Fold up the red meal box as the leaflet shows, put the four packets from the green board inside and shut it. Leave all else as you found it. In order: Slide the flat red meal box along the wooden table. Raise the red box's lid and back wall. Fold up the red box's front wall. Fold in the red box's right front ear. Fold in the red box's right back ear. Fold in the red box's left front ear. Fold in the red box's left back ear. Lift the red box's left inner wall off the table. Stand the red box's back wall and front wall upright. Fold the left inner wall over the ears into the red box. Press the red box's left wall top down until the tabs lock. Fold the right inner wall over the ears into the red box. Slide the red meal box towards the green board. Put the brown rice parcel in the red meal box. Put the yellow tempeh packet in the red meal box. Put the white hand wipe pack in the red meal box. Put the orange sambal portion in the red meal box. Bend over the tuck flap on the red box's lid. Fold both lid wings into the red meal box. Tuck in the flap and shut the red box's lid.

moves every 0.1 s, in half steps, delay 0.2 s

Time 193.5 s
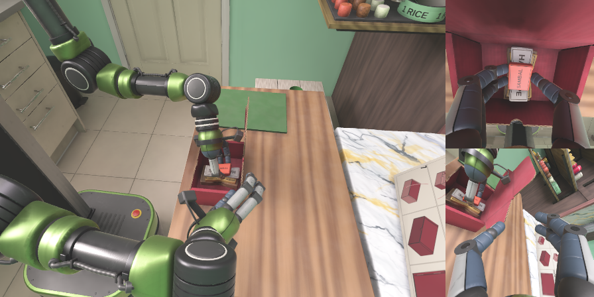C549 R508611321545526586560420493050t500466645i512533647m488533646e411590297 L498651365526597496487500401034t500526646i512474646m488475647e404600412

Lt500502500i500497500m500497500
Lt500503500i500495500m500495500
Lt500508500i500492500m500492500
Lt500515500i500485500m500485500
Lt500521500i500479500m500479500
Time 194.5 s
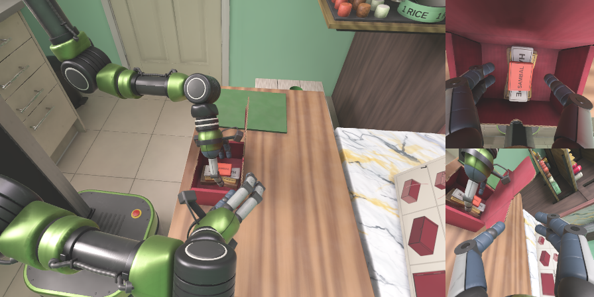C549 R508611321545526586560420493050t500466645i512533647m488533646e411590297 L498651365526597496487500401084t500551646i512450647m488450647e404600412

hold
L497500501500498496500
L493502501500498487500
L488504501502498474500
L486508502503496463500
L484514501501496458500
L484528501503496459500
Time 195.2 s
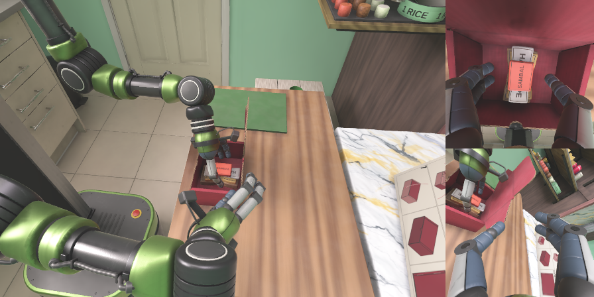C549 R508611321545526586560420493050t500466645i512533647m488533646e411590297 L498651365534594497488501401085t500552646i512450647m488450647e400601413

L486538502502498470500
L490542502501498480500
L495540502
L497538501499500497500
L498530499
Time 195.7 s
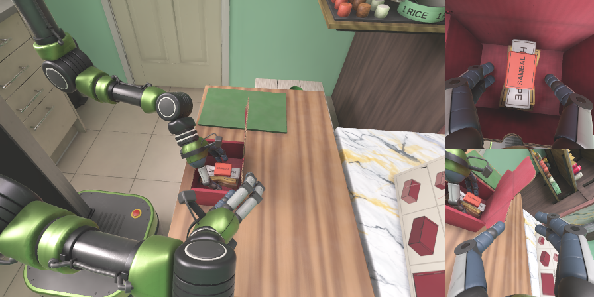C549 R508611321545526586560420493050t500466645i512533647m488533646e411590297 L496657365554584500491505401085t500552646i512450647m488450647e388603417

hold
R499500502 L496516503
hold
Lm500502501
L496516503
